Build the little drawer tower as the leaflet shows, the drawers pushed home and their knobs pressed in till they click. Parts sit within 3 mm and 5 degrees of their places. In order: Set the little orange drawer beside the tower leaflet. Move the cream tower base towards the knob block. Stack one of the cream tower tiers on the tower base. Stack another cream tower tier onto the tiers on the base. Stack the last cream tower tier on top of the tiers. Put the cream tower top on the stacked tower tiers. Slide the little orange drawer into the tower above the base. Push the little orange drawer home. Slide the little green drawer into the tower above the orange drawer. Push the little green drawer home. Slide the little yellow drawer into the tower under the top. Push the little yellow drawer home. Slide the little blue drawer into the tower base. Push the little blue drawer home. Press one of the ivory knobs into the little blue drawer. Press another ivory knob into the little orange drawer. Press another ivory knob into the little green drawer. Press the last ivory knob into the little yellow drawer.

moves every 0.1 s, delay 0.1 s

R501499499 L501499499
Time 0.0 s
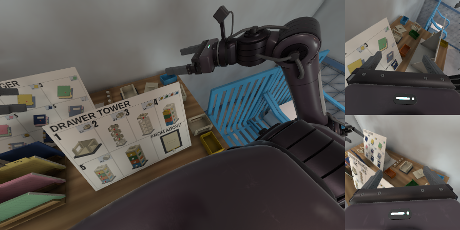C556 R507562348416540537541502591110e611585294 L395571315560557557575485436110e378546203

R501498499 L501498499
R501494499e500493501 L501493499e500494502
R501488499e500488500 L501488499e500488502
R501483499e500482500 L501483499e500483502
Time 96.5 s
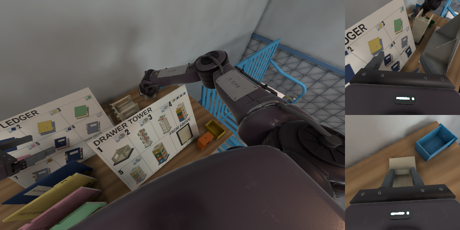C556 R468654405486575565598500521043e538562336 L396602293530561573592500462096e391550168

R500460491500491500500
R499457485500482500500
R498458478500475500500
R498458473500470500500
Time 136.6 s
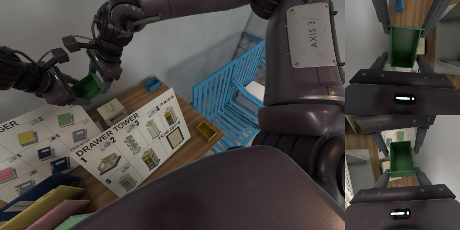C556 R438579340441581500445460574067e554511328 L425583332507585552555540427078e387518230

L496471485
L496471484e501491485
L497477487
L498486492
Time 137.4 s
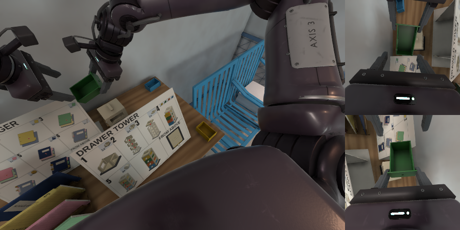C556 R438579340441581500445460574067e554512328 L422570326507585552555540427078e387514221

R504503504498500501500 L500497495500499500500
R507508511495499501500 L498497492501498499500
R511514520492497501500 L494504488502496495500
R514518527490496501500 L489513483503494492500
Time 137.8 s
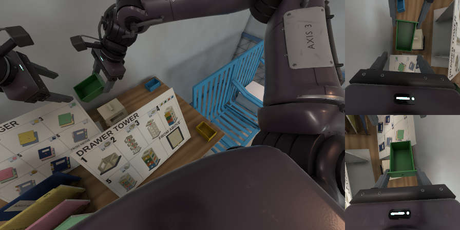C556 R439582343440580495445463575067e555514329 L421569324508584553557540429078e386515220

R515521531488496501500 L485520479504493490500
R515522531488496501500 L482524476505491488500
R516523530488497501500 L482526475505491487500
R516522529488497502500 L482525475505491487500
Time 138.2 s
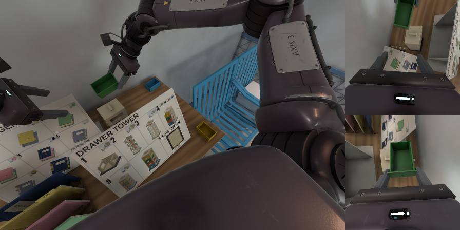C556 R446591357440577477441476577067e557522333 L414579314515579560572533439078e381528204

R517524528488496501500 L482525475504491487500
R516526525489496501500 L483526475503492486500
R514527519490497501500 L483525476503492486500
R514527513492498501500 L483524476503492486500
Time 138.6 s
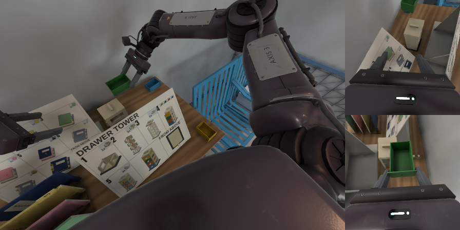C556 R453603369440570461437489576067e551532336 L406590304522571566585520451078e382545185

R513527506493498501500 L484523477503493486500
R512529501494498500500 L486521479502494487500e515519477
R512532495496498500500 L489516484502495490500e511515485
R511533489497499500500 L493510490501497494500
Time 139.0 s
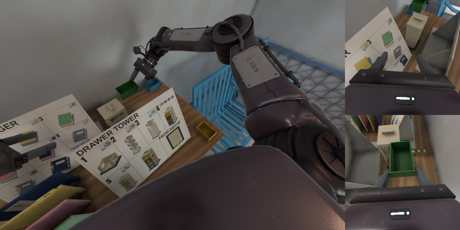C556 R458615371441565452434496575067e546542338 L399600295529564572592503460078e390556171

R511535485498499499500 L498504495500499497500
R511535484498499499500 L501500498
R509528486
R506519490499500500500
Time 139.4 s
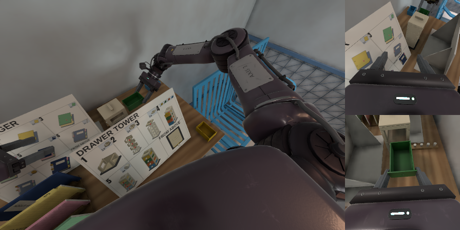C556 R462631365443564448433500574067e547549338 L397602293530562572592499462078e392558168

R503509494
hold
hold
R499499497
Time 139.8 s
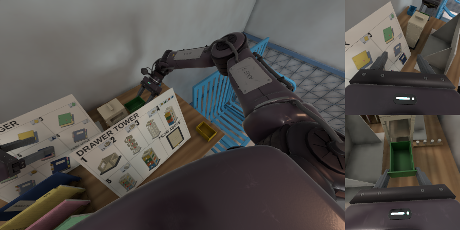C556 R462635363443563448433500574067e548552338 L397602293530562572592500462078e392558168

R497499495
R496499494
R496498494
R497498495
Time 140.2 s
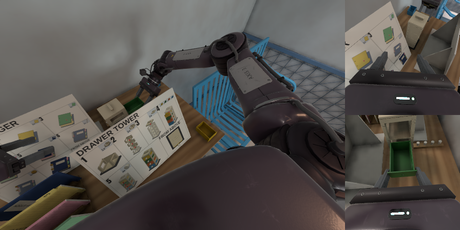C556 R461635362443564448433500574067e548552338 L397602293530562572592500462078e392558168

R497499495
hold
hold
hold
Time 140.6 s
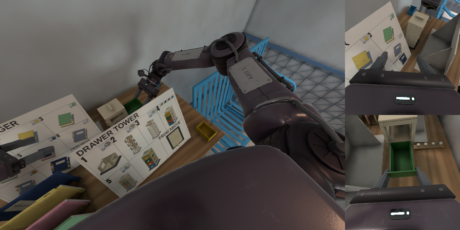C556 R459634360443564448433500574067e547552338 L397602293530562572592500462078e392558168

hold
hold
R502499500
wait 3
R496499494
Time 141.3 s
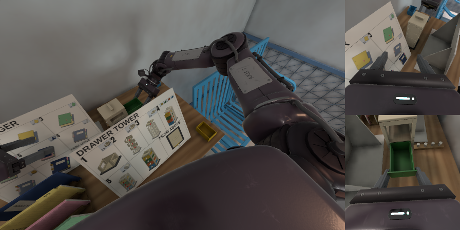C556 R459634361443564448433500574067e547552338 L397602293530562572592500462078e392558168

R491499489
R486500484
R483500482
R483499482
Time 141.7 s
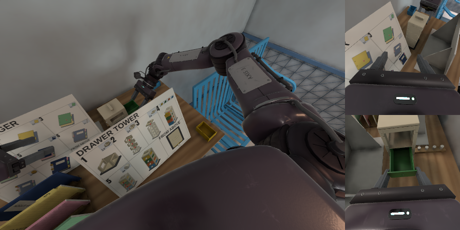C556 R454635355443564448433500574067e546552338 L397602293530562572592500462078e392558168

R485499484
R489500488
R493500492499500500514
R497499495499500500509
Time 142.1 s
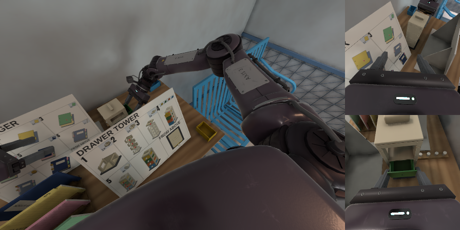C556 R448635350443564448433500574067e544552338 L397602293530562572592500462078e392558168

hold
hold
hold
hold
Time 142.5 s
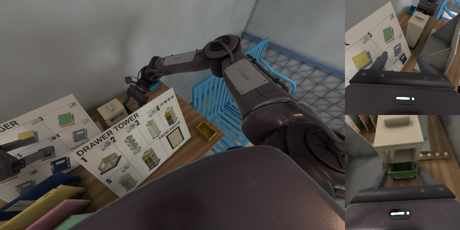C556 R447635349443563447433501574079e543553338 L397602293530562572592500462078e392558168

R502499500
R506500504
R510500507
R511500508
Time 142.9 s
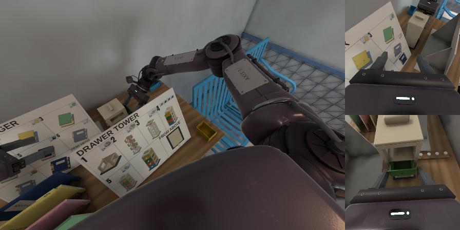C556 R448635350443563447433501574076e544553338 L397602293530562572592500462078e392558168

R510499508
R507499505
hold
hold
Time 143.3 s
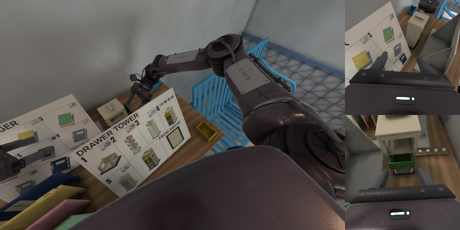C556 R451635353443563447433501574076e545553338 L397602293530562572592500462078e392558168

R501499499501500500470
hold
hold
R502500499
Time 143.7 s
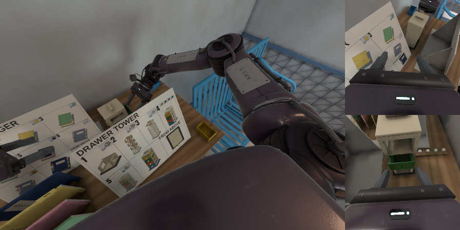C556 R451635353443564448433500574063e545552338 L397602293530562572592500462078e392558168

hold
hold
R501499499
R498499496
R494499493
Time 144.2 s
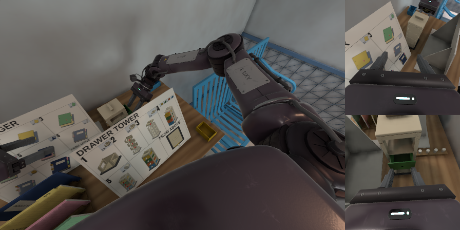C556 R451635353443564448433500574046e545552338 L397602293530562572592500462078e392558168

R493499491
R493499492
R495499494
R497499495
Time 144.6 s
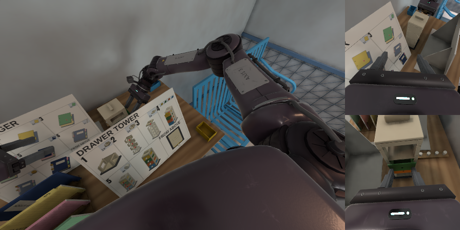C556 R448635350443564448433500574046e544553338 L397602293530562572592500462078e392558168

hold
hold
hold
R508496505 L495493494
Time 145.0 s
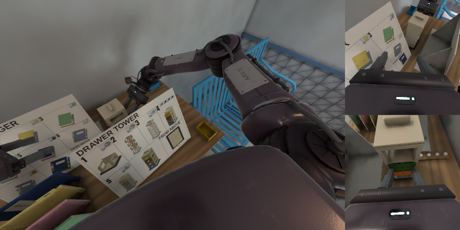C556 R447635349443564448433500574046e543553338 L397602293530562572592500462078e392558168

R515491512500500501540 L488486488500499500500
R519482512500502501540 L480477482
R519472507500503500540 L474470477500498500500
R516460500500505500540 L471467474
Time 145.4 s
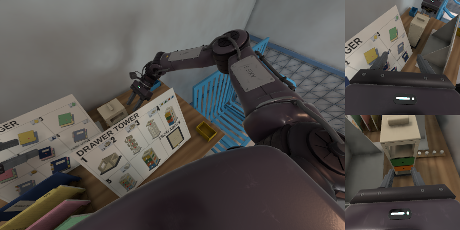C556 R453630353442563449434500575046e548550338 L390595287529562573593500463078e394560165

R512452492500508500540 L471469475500499500500e501503500
R511449489500509500527 L477476481500499500500
R511449488500509500500 L485483487
R513449487499510500500 L494491494
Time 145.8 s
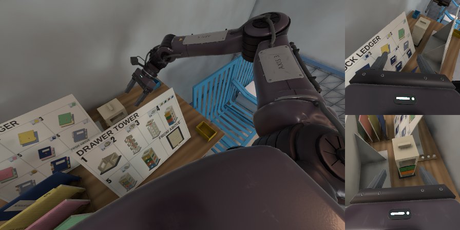C556 R457612351437563455442500581088e564540337 L379584279528561574594500465078e396562164

R515452486499511500500
R516458484500512500500
R517465483500513500500 L501499499
R514474486500511500500
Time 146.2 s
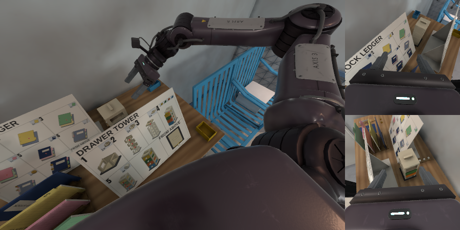C556 R463590344429564469459500591088e581535331 L377582277528562574594499465078e395561164

R510484490500507500500
R505492495499503500500
hold
hold
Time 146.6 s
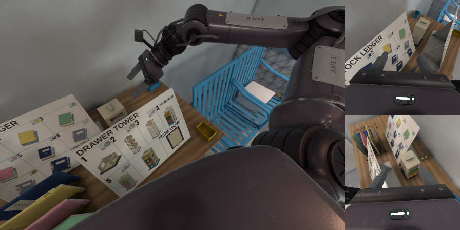C556 R467583340427563475468501595088e589534327 L377582278528562574594499465078e395561165

hold
hold
B500500494
B500500484
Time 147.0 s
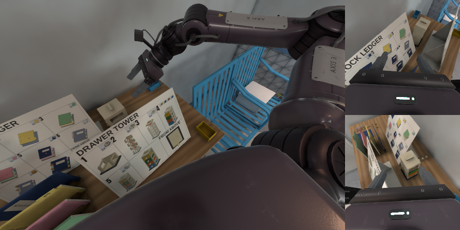C556 R467583340427563475468501595088e589534327 L377582277528562574594499465078e395561164

B500500472
B500500461
B500500451
B500500442
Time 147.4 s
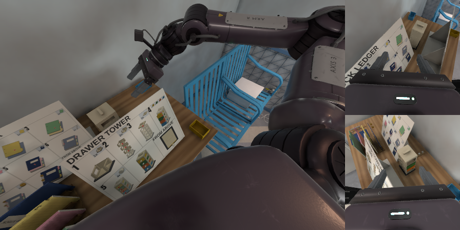C556 R467584340427564475468501595088e588534329 L377582277528562574594499465078e396561162

B499499435
B499499429
B499500426
R502499499 B500500424
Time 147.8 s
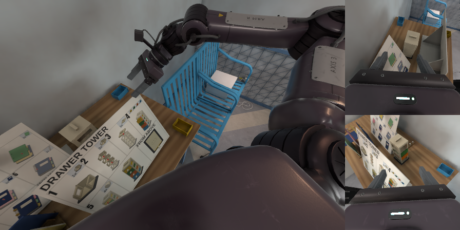C556 R467583340427563475468501595088e586534329 L377582277528562574594499465078e397561161

B500500423
B500500424
B499500428
L502499499 B499499433
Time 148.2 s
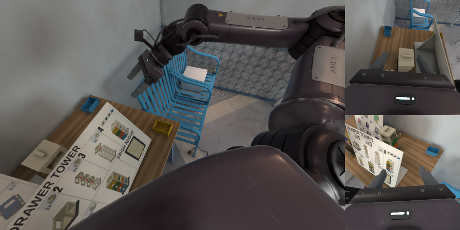C556 R467583340427563475468501595088e587534329 L377582277528562573594499465078e397561161

B500499440
B500500448
B500500457
B500500467
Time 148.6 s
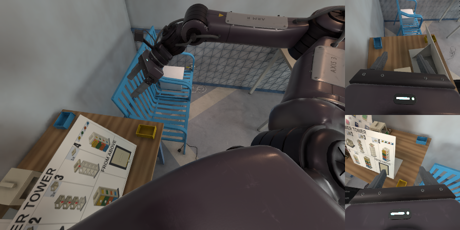C556 R467583340427563475468501595088e587534328 L377582277528562573594500465078e396561162

B500500479
B500500490
hold
hold
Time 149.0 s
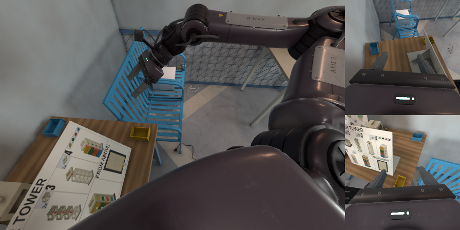C556 R467583340427563475468501595088e589534327 L377582277528562573594499465078e395561164

R503507498500502500500 L497505504500499500500
R505517496500504500500 L493512511500498500500
R508529493500506500500 L488521518500496500500
R511539491500508500500 L484528524500494500500
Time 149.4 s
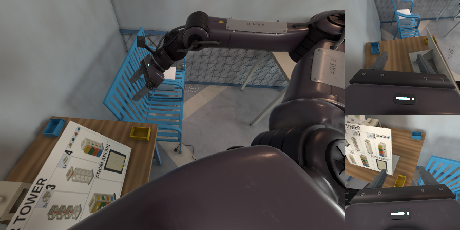C556 R468589339426564478472501596088e591536327 L374586281526562574594499467078e394560166

R512544489500509500500 L481532527499493501500
R512546489500509500500 L480533528499493501500
R513546489501510500500 L480534528500493501500
R513547489501510500500e507514496 L479534528500493501500
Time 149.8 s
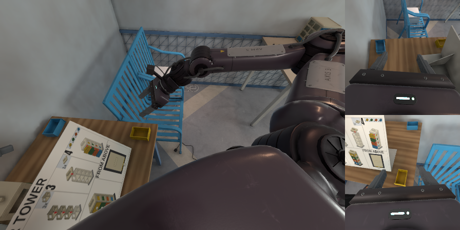C556 R472609335424564488485501599088e596544324 L366601293519563575597499476078e389555172

R513546489500510500500e504513498 L479533527500493501500
R512546489500510500500 L479533528500493500500
R512544489500509500500 L480534528500493500500
R512540490500508500500 L480534528500493501500
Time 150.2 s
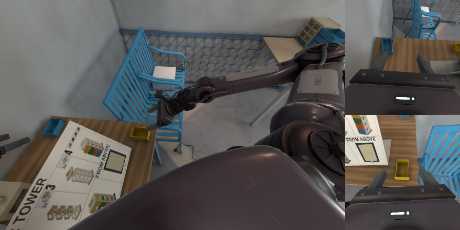C556 R477629330423564500500500600088e599550323 L356616306512564576599499486078e382549185

R510531492500506500500 L480534528500493501500
R506520495500504500500 L480533528500493501500
R503509497500502500500 L480532527500493501500
L482529525500494500500
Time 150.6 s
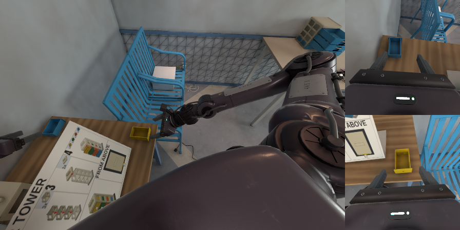C556 R480641327424564506509501600088e598556322 L347631318504564576600500496078e378548203

R501499499 L487522519500495500500
L492514512
L497505505501498501500
L500500501
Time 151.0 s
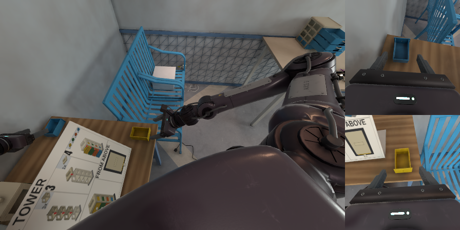C556 R480641327424564506509500600088e598556322 L342640325499565576600500501078e378553216

hold
hold
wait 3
L501499500
hold
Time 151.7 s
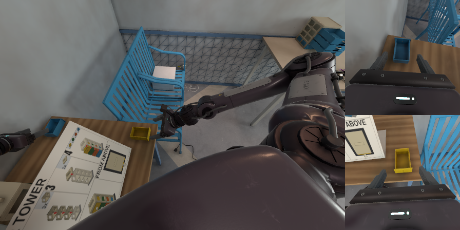C556 R480641327424564506509500600088e598556322 L342640326499564577600500502078e378554217

hold
hold
R497508500
R492516500
R488523501e476511514 L500499499
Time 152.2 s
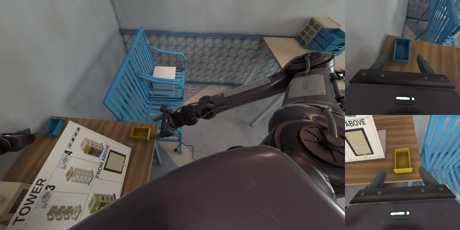C556 R480643327424564506509500600088e597557323 L341640326499564577600500502078e378554217

R486526501501501500500e472512515
R487524500
R490519500
R493514500
